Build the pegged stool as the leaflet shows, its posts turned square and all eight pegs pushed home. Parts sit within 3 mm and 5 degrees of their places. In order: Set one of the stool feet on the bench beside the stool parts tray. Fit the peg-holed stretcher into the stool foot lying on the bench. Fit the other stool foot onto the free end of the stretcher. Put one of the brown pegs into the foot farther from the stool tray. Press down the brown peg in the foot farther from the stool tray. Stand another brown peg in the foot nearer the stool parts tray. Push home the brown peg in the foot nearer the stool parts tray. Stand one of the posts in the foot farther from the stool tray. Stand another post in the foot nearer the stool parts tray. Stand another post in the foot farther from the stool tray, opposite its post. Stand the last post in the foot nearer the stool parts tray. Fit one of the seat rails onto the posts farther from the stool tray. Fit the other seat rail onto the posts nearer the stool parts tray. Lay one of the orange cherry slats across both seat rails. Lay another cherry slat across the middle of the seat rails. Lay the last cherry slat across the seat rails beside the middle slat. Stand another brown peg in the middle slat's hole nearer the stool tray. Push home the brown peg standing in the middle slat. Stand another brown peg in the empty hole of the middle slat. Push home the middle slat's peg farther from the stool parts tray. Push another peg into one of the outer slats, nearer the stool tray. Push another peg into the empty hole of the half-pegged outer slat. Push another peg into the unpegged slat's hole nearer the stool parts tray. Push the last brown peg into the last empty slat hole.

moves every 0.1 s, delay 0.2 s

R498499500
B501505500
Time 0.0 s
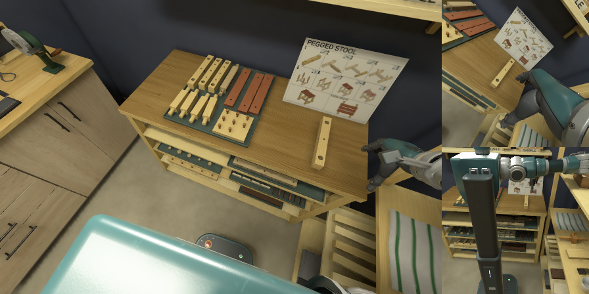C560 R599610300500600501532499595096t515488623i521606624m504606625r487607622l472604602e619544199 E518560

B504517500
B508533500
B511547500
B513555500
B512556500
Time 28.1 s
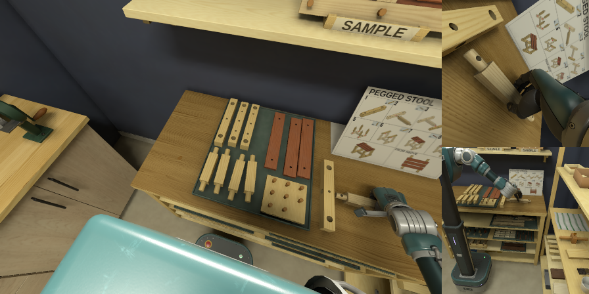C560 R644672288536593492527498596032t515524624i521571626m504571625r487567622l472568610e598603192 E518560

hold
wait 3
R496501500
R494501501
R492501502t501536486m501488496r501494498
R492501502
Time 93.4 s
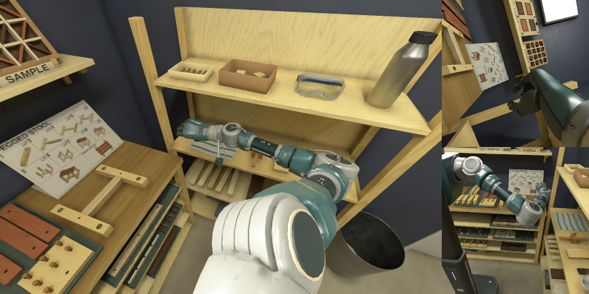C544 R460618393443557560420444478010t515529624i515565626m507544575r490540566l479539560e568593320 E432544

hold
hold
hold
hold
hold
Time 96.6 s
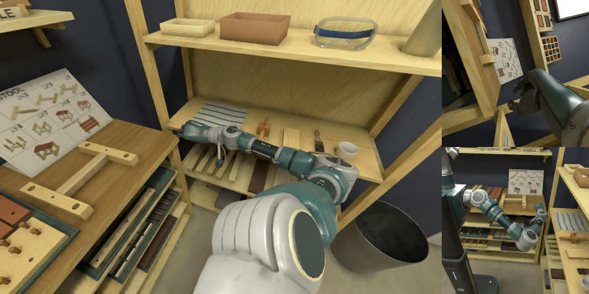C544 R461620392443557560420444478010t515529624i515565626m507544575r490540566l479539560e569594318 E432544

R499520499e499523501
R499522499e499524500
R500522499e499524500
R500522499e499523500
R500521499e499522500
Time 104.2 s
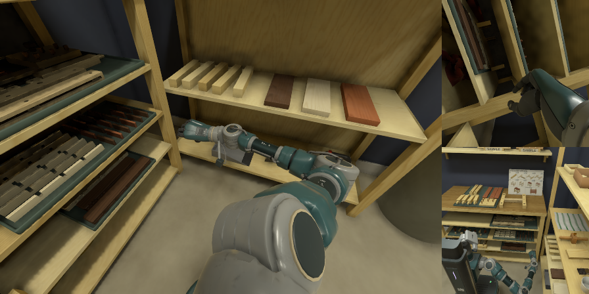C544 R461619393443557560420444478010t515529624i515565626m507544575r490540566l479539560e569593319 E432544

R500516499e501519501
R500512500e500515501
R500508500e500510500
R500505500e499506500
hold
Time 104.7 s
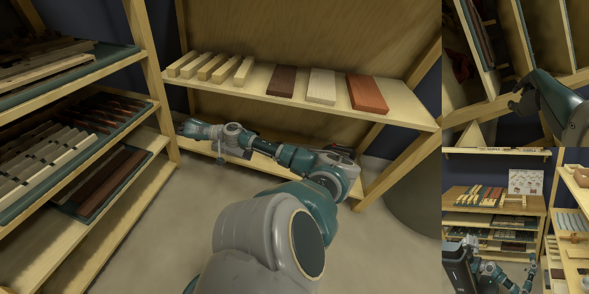C544 R461618393443557560420444478010t515529624i515565626m507544575r490540566l479539560e570592319 E432544

hold
hold
R500501499
R500507499e500509499
R500515499e500518500
R500524500e499526500
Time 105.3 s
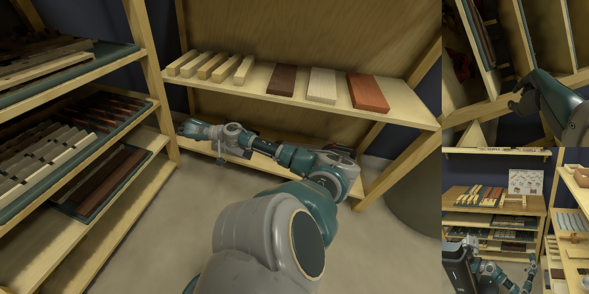C544 R461618393443557560420444478010t515529624i515565626m507544575r490540566l479539560e570593319 E432544

R500527500e498528499
R500528500e498528498
R500525499e499526499
R500521500e500523500
R500515500e501519502
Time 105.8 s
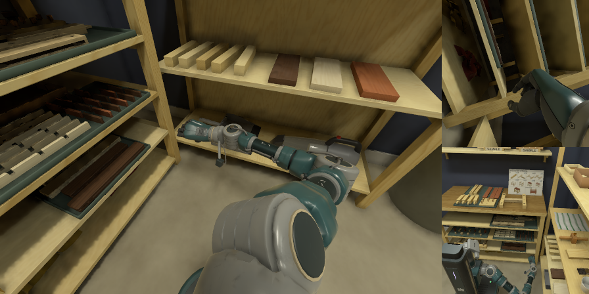C544 R461620393443557560420444478010t515529624i515565626m507544575r490540566l479539560e569593319 E432544

R500507500
hold
hold
hold
hold
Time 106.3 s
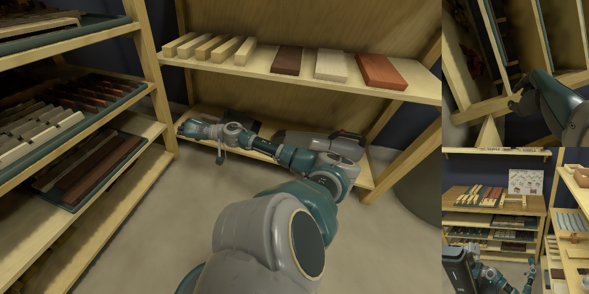C544 R461617393443557560420444478010t515529624i515565626m507544575r490540566l479539560e570592319 E432544

hold
B500497500
B502488500
B503474500
B505461500
R500501500 B506452501
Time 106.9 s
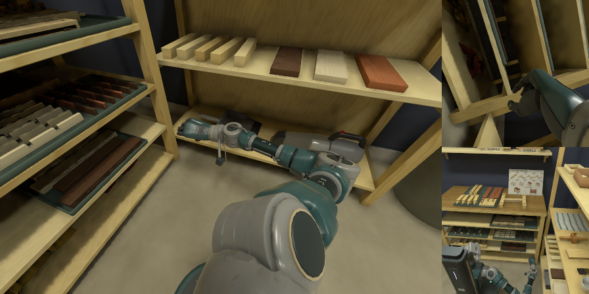C544 R461618393443557560420444478010t515529624i515565626m507544575r490540566l479539560e570593318 E432544

B506449501
B506451501
B505458500
B504469500
B502483500
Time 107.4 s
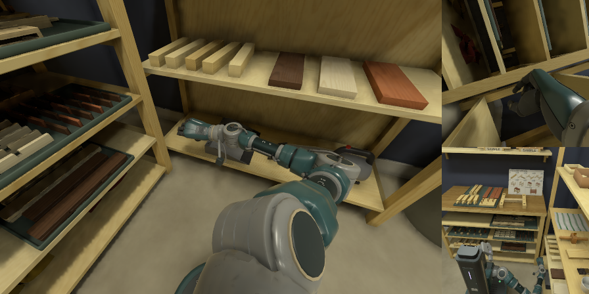C544 R461618393443557559420444478010t515529624i515565626m507544575r490540566l479539560e569593317 E432544

hold
hold
hold
hold
hold
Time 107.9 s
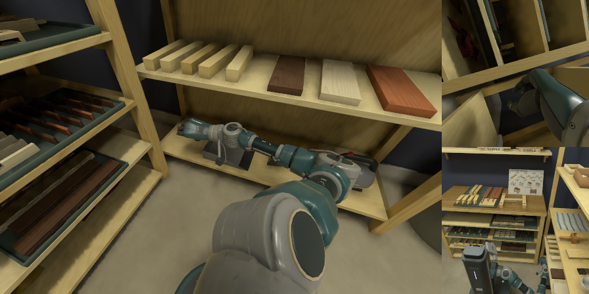C544 R461618393443557560420444478010t515529624i515565626m507544575r490540566l479539560e570592319 E432544

hold
hold
B502499500
B508495500
B518488500
B529481499
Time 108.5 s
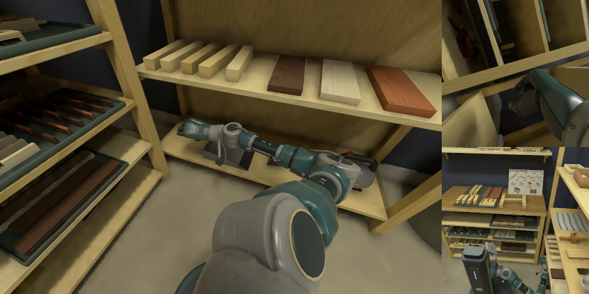C544 R461618393443557560420444478010t515529624i515565626m507544575r490540566l479539560e570593319 E432544

B539475499
B546470499
B552466499
B557463499
B560461499
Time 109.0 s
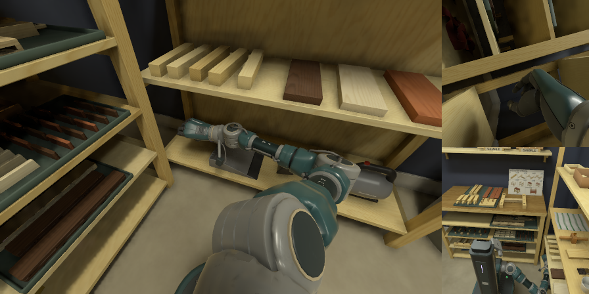C544 R461618393443557560420444478010t515529624i515565626m507544575r490540566l479539560e570593319 E432544

B561460499
B559461499
B557463499
B553466499
B548469499
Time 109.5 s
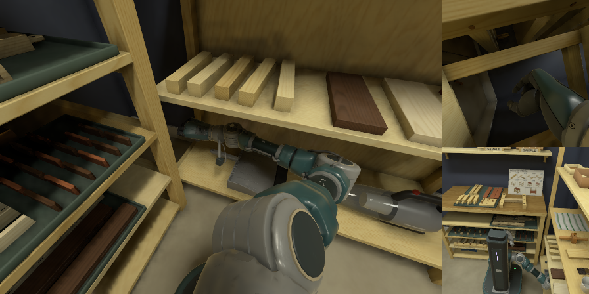C544 R461618393443557559420444478010t515529624i515565626m507544575r490540566l479539560e570593319 E432544

B540473499
B532479499
B522486499
B512492500
hold
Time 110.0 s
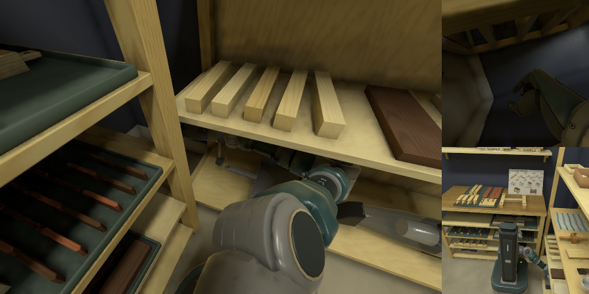C544 R461618392443557559420444478010t515529624i515565626m507544575r490540566l479539560e570592319 E432544

hold
hold
hold
hold
R495501497501497501500t500498500i500503499
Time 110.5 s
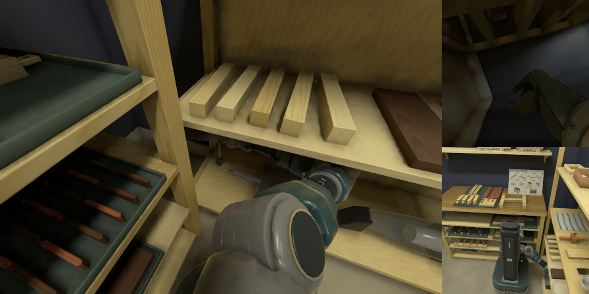C544 R461618393443557560420444478010t515529624i515565626m507544575r490540566l479539560e570593319 E432544

R490502494502493501500t500494500i500506499
R486503492503491501500i500506500
R484503491504490502500
R483504491504489502500
R483504491504489502500
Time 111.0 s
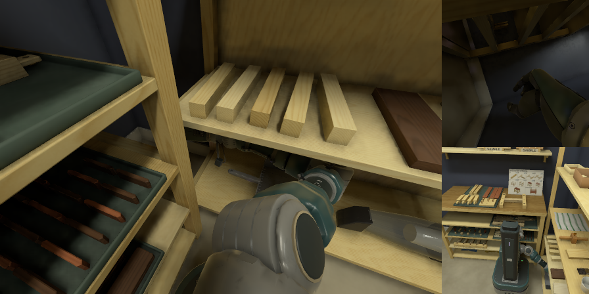C544 R457619390438555556423444469018t515524624i515571626m507544575r490540566l479539560e567595320 E432544

R484503491504489502500
R484504491503490502500
R484504491503490502500i499499499
R483504492504490501500
R483505492504489501500i500499500
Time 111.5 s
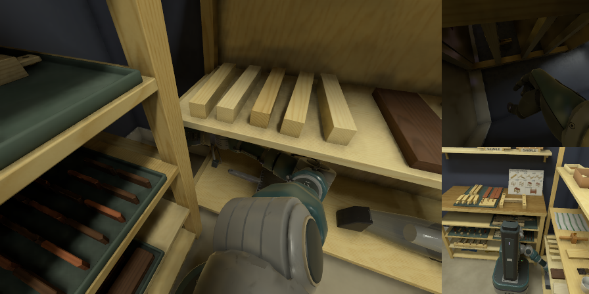C544 R448621386426549547432444453019t515524624i515571626m507544575r490540566l479539560e560601322 E432544

R482506492503489501500
R481508492502489500500
R479510493501490498500
R478514495500491496500
R478516496499492495500
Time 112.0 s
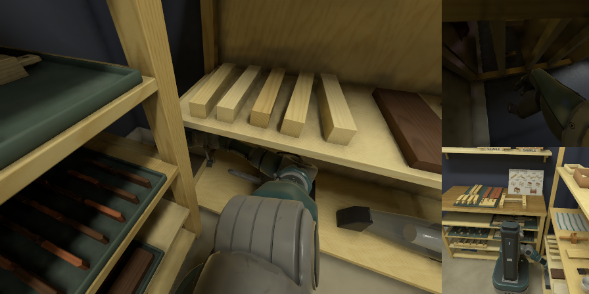C544 R438624381418546535443446438019t515523624i515570626m507544575r490540566l479539560e552603327 E432544

R479516498498493495500
R480516498497494494500
R481517499497494494500
R481517498498494493500
R480517499498494494500
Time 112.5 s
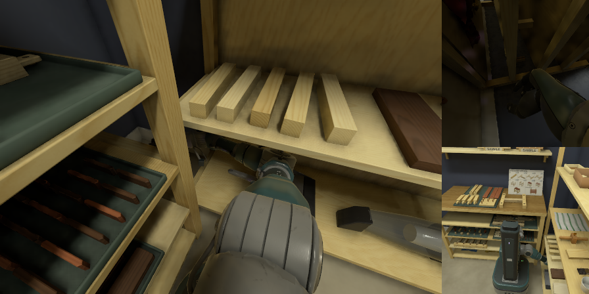C544 R427633379419554522447448433019t515523624i515570626m507544575r490540566l479539560e539603334 E432544

R479517499498495494500
R479518498497495494500
R480517498497494493500
R480517498497494493500
R480516499498495494500
